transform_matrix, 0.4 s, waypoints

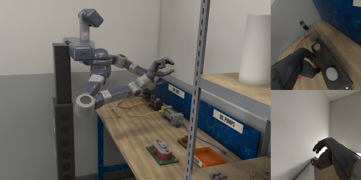R 422 -419 467, 79 -59 19, 17 50 85, 26, tips 15 27 124, 24 68 125, 7 68 125, -10 40 66, -21 39 60. L 578 180 54, 0 -14 -99, -2 -99 14, 11, tips 15 -31 125, 23 -57 125, 6 -57 125, -10 -43 56, -22 -41 51. Base. Camera -274 -1685 745, 35 90 -28, 94 -35 3
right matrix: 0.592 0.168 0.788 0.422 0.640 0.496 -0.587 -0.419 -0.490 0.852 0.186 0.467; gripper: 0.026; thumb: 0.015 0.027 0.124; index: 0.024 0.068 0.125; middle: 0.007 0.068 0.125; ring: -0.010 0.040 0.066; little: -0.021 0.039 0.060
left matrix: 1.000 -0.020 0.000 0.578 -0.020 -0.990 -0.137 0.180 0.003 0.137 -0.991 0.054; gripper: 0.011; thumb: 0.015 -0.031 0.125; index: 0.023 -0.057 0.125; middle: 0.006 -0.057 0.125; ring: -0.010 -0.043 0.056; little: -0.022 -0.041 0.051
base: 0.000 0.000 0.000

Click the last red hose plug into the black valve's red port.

right matrix: 0.593 0.168 0.788 0.422 0.640 0.496 -0.587 -0.419 -0.489 0.852 0.186 0.467; middle: 0.007 0.067 0.125
left matrix: 1.000 -0.023 0.000 0.576 -0.023 -0.990 -0.138 0.180 0.003 0.138 -0.990 0.055; gripper: 0.024; thumb: 0.014 -0.025 0.124; index: 0.023 -0.067 0.126; middle: 0.006 -0.066 0.125; ring: -0.010 -0.041 0.059; little: -0.022 -0.041 0.054
